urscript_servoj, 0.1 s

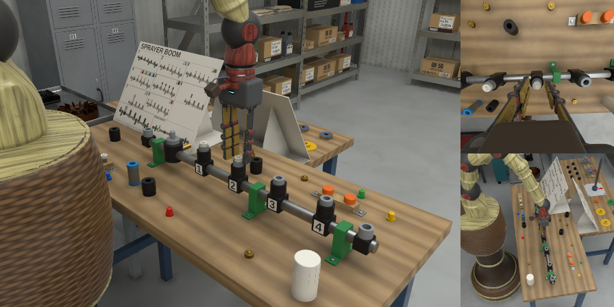R joints 9 13 38 102 0 26 -22, 498 -76 137, -1 0 -100, 21 -98 0, 35. Torso joints 316. Base. Camera -4 -799 558, 50 75 -43, 83 -55 0
servoj([0.1631, 0.2353, 0.6690, 1.7859, -0.0002, 0.4542, -0.3795])
rq_move(186)
set_torso([0.316])
set_base([0.000, 0.000, 0.0000])

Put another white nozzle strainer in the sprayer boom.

servoj([0.1633, 0.2234, 0.6636, 1.7921, -0.0001, 0.4651, -0.3798])
set_base([0.000, 0.000, -0.0001])
